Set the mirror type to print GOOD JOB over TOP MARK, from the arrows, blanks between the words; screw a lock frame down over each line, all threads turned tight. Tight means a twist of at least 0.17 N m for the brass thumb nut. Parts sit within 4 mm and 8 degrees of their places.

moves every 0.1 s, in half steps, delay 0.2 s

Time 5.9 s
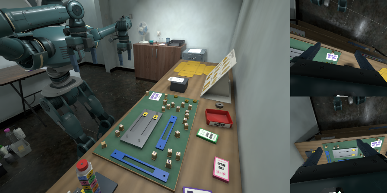C531 R435551403501600500535499594110e379508353 L468570481500600500535500594110e465514557

hold
L500492500
L499480503
L497462507
L494444509500500500460
L494446509500500500460
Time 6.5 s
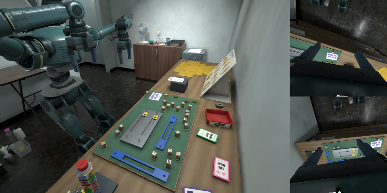C531 R435551403501600500535499594110e380508353 L468565482500600500535500594110e464512557

L497460507500500500460
L499478503500500500460
L500492500500500500460
L500500500501500502460
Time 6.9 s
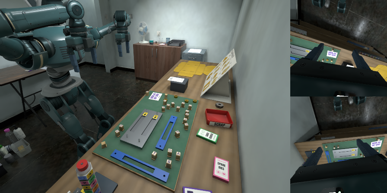C531 R435551403501600500535499594110e380508353 L467556483500600500535500594082e463509558

L500500500501500502460
L498500501500500500462
hold
L500500500
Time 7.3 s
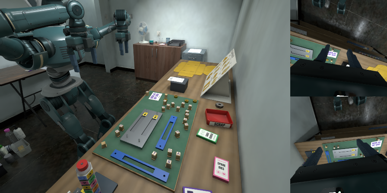C531 R435551403501600500535499594110e380508353 L467556483499600500535500594046e463509558

hold
B504500499
B515499495
B529498491
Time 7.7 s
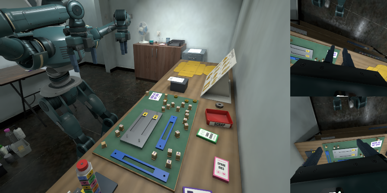C531 R435550403501600500535499594110e380508353 L467556483500600500535500594026e463509558

B542498487
B551497483
B557497481
B559497481
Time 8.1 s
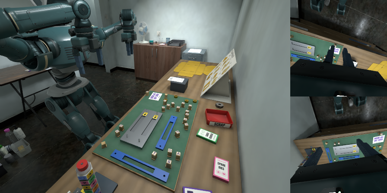C531 R448550393501600500539500592110e390508345 L483556472500600500539500592026e482509547

B557497482
B552496483
B543497486
B531498490
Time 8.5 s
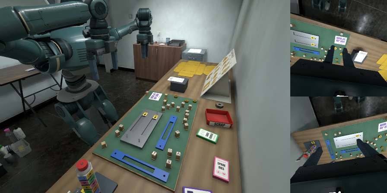C531 R466551378501600500544499590110e406508333 L505556455499600500544500590026e508509530

B517499494
hold
hold
hold
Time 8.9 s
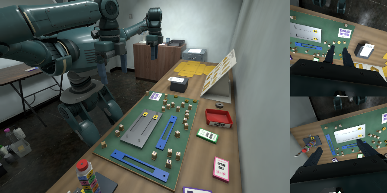C531 R472551372501600500546499589110e411508329 L513556448499600500546500589026e518509523

hold
hold
hold
hold
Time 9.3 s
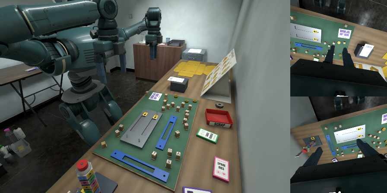C531 R472551372501600500546499589110e411508329 L513556448499600500546500589026e517509523

R500504500 L500504500
R500516500e500516500 L500516500e500516500
R500532500e500534500 L500532500e500534500
R500544500e500544500 L500544500e500544500
R500548500e500544500 L500548500e500544500
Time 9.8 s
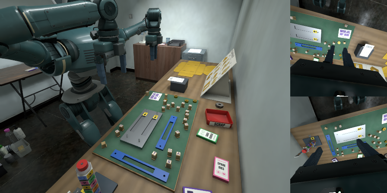C531 R472553372501600500546499589110e411512329 L512559448500600500546500589026e517513523

R500546500e500544500 L500546500e500544500
R500534500e501540502 L500534500e499540498
R500518500 L500518500
hold
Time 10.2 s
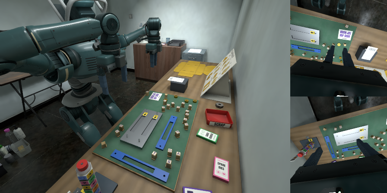C531 R472563372501600500546499589110e411521329 L513569448499600500546500589026e517523523

hold
L500502500
hold
hold
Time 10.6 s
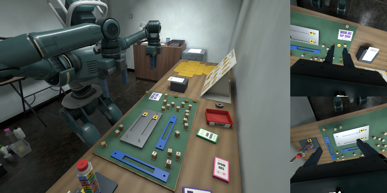C531 R472565372501600500546499589110e411522329 L513570448499600500546500589026e517523523

E509505
E527513
E541520
E539519
hold
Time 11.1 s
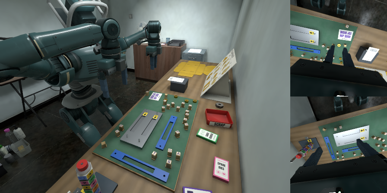C531 R472565372501600500546499589110e411522329 L513570448499600500546500589026e517523523

hold
hold
hold
hold
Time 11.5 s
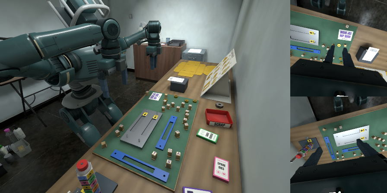C531 R472565372501600500546499589110e411522329 L513570448499600500546500589026e517523523

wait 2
R502500499500510500460 L514502492500492500500
R506500499500524500460 L532510484500480500500
R511500496500546500460 L559530470500464500500
R515500494500566500460 L585552455500450500500
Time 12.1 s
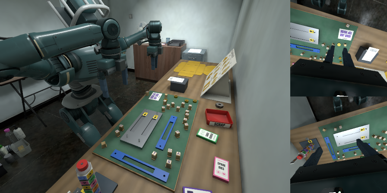C531 R472565372501600500553499585100e411522329 L516571447499600500539500592026e518523521

R519500494500582500460e505484509 L606580444500438500500e522528437
R521500493500592500460e506480511 L616600438500430500500e523536426
R521500493500598500460e508484510 L612602443499434498500e520544420
R523500492500600500462e508484510 L596592451501442497500
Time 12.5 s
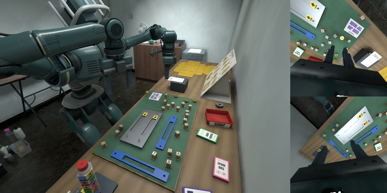C531 R476565370501600500592499540064e412519330 L537587435498600501495499600026e522530508

R521500493500598500500e509484511 L567566465499458498500
R521500493500598500500e508484510 L542540477499474498500
R521504493500598500500e510486510 L522518490499488498500
R521510493499598498500e510486510
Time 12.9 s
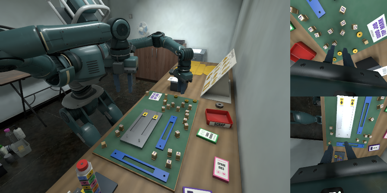C531 R481565369500600500594500466028e415515333 L553602427499600501463499593026e524538495

R522526495499600498500e511492508 L500500500499500498500
R522540495500600500500e513496507
R523556492500600500500e517502506
R523566492500598500500e518506504
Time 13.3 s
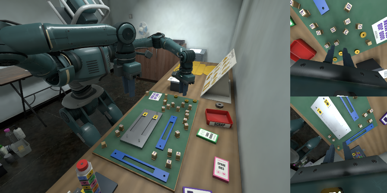C531 R486570367501600500545500411026e417513335 L554603426499600501461499592026e524538495

R521570493500598500500e523508504
R521568493500598500500e524506507
R523570492500600500500
R523568492500600500500
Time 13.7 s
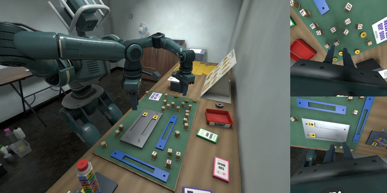C531 R491585365500600500472500404026e423515336 L554603426500600500461499592026e524538495

R521568493499600498500e530530500
R521568493499598498500e530532500
R518562492500588500500e526538497
R517552493500574500500e521534497
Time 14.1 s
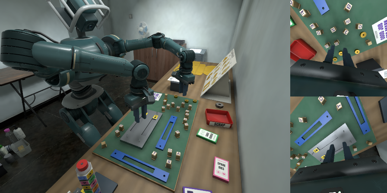C531 R496601363501600500413501450026e430520337 L554603426500600500462499592026e524538495

R511538496500554500500e516522500
R506522499500532500500
R504508498500514500500 L500500500
hold
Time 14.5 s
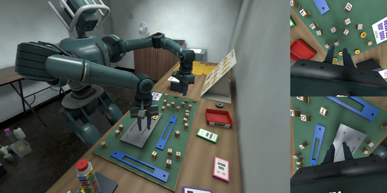C531 R498609362501600500401501490026e433525337 L554603426499600500462499592026e524538495

hold
R498500501500500500500
hold
R500500500
hold
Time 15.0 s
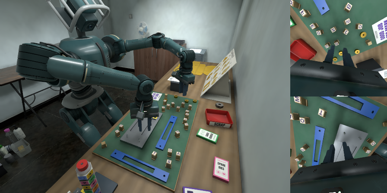C531 R498610362500600500400500492026e433525337 L554603426499600500462499592026e524538495

hold
R503500494500492500500 L502500499500490500500
R506500483500482500500 L504502498500476500500
R509500467500466500500 L504512495500456500500
R516502455499450498500 L505522493500438500500
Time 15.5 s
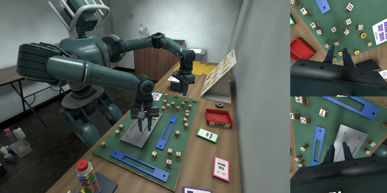C531 R499610361500600500401500485026e433526336 L554603426499600500454499589026e524538494

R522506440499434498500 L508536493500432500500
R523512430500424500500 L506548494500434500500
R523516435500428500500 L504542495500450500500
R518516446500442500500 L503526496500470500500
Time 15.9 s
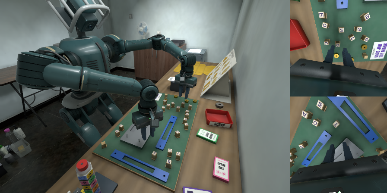C531 R503611348501600500419500442026e433532334 L555611425499600500417499556026e524541491

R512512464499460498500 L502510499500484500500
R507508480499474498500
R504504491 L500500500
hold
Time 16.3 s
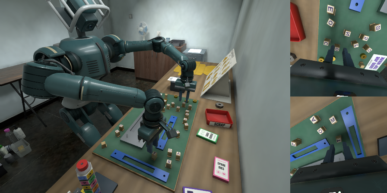C531 R506614339501600500442500418026e434536334 L556614424499600501410499543026e524543490

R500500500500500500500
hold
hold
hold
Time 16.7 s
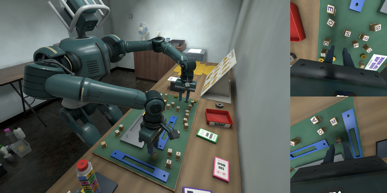C531 R506614339501600500443500418026e434536334 L556614424499600500410499544026e524543490

R502504499 L504498503
R502510499 L508496502500498500500
R502518499 L515494503499494498500
R502522499499498498500 L523494504499494498500
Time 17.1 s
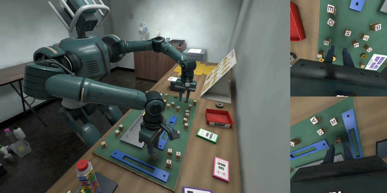C531 R506615339501600500443500418026e434537334 L557614424499600500410499543026e524543490

R500524500 L529494507500492500500
R500522500500500500500 L532496508500490500500
R500516500 L533500507500490500500
R500510500500500500474 L533504507500492500500
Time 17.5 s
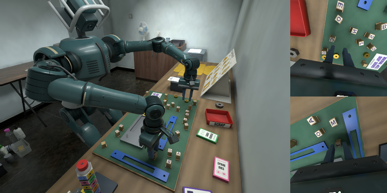C531 R506620339501600499444500417026e435539334 L563612426500600500407500537026e524544489

L529506507500492500500
L524506507500492500500
L518506504500494500500
L513504502
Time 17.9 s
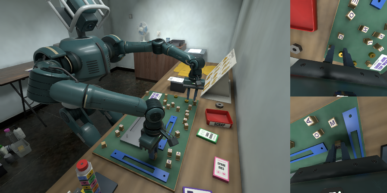C531 R506621339501600499444500417016e435540334 L569613427499600500405499531026e523546485

R500500500
hold
hold
hold
hold
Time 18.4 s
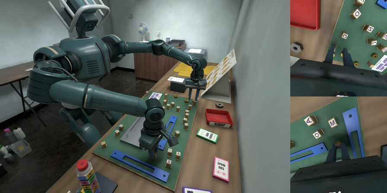C531 R506621339501600499444500417016e435540334 L571614427499600500405499530026e523547484

R500490509500492500500
R501478522500480500500
R503462542500460500500e504474507
R504450562500442500500e506468511
R504452578500426500500e512472514
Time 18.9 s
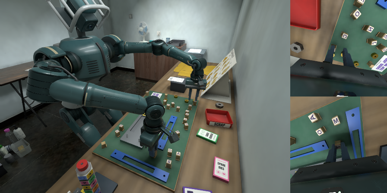C531 R507618342501600500453500411016e435537334 L571614427499600500405500530026e523547484

R504464589500414500500
R505482596500410500500
R506494597501408502500
R505500596501408502500
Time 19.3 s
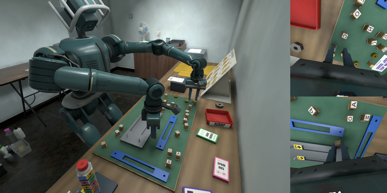C531 R508609360502600500511499401016e439532338 L571614427499600500405500530026e523547484

R505502591500412500500
R504502582502422499500
R504502569502434499500e529500527
R503502546500454500500
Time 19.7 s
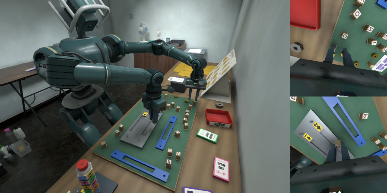C531 R509609381501600500571499430016e447534344 L571614427499600500405500530026e523547484

R502500529500472500500
R501500513
R500500504500496500500
hold
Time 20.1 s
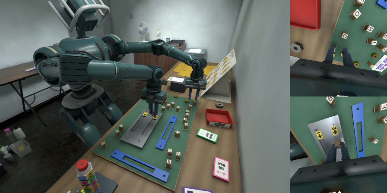C531 R510609390501600501589499455016e450534347 L571614427499600500405500530026e523547484

hold
hold
R500506500498500496500
R500512500499500494500
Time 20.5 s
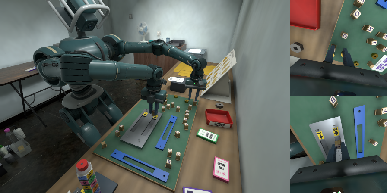C531 R510609391501600501590499456016e450534348 L571614427499600500405499530026e523547484

R498522501498500492500
R499528503496500493500
R499528503497500495500
R501524502498500496500
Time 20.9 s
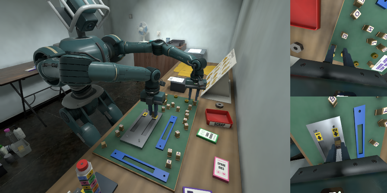C531 R510613391506600498590494456016e450535347 L571614427499600500405500530026e523547484

R500518500
R500512500
R498506501
hold
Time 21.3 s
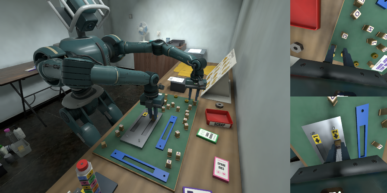C531 R510617391508600498590492456016e451537347 L571614427499600500405500530026e523547484

R497504504
R496504505
R498506505503500505500
R502504504504500507500
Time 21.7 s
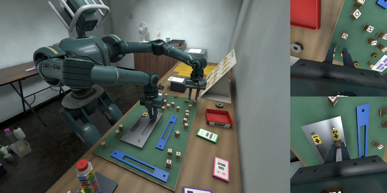C531 R509618392508600497590492456016e451537347 L571614427499600500405500530026e523547484

R501506502505500509500
R503504501504500507500
R503502501502500504500
hold
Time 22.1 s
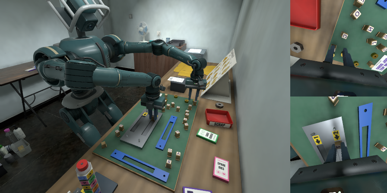C531 R510619392502600500590499456016e452539348 L571614427499600500405500530026e523547484

R501502502
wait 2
R501500502500500500510
hold
R502494499
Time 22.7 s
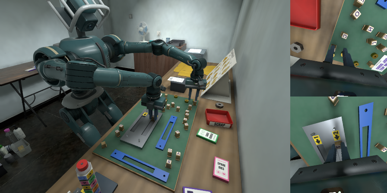C531 R510619392501600500590499456020e452539348 L571614427499600500405500530026e523547484

R501486497
R498478496
R491472496500502500500
R472476486500506500500
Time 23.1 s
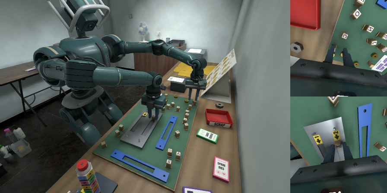C531 R510616391501600500590499456026e452538348 L571614427499600500405499530026e523547484

R448486472500512500500
R421492457500518500500
R402498447500522500500e417478441
R393502443500526500500
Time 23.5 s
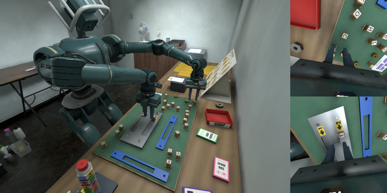C531 R498612386502600500585499448026e442534340 L571614427499600500405499530026e523547484

R390504442501526502500
R397506445501524502500
R412508453499520503500
R439506468499514503500
